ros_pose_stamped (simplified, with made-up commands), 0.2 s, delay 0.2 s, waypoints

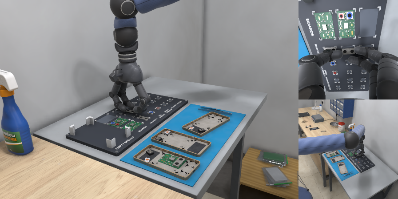R 892 -76 26, -1 0 -100, 100 6 -1, 21, tips 0 -26 158, 15 25 160, -15 11 160. Base. Camera 231 508 407, 65 -67 -36, -73 -69 -4
pose: {position: {x: 0.8919, y: -0.0758, z: 0.0260}, orientation: {x: -0.685, y: -0.728, z: 0.003, w: 0.003}}
gripper: {position: 0.0215}
thumb: {thumb_x: 0.0000, thumb_y: -0.0261, thumb_z: 0.1584}
index: {index_x: 0.0152, index_y: 0.0249, index_z: 0.1602}
middle: {middle_x: -0.0152, middle_y: 0.0109, middle_z: 0.1600}
base: {forward: 0.0000, left: 0.0000, turn_left: 0.000}

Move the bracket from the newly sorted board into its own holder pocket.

pose: {position: {x: 0.8905, y: -0.0744, z: 0.0160}, orientation: {x: -0.687, y: -0.727, z: 0.005, w: 0.005}}
gripper: {position: 0.0203}
thumb: {thumb_x: 0.0000, thumb_y: -0.0246, thumb_z: 0.1578}
index: {index_x: 0.0152, index_y: 0.0238, index_z: 0.1600}
middle: {middle_x: -0.0152, middle_y: 0.0113, middle_z: 0.1599}
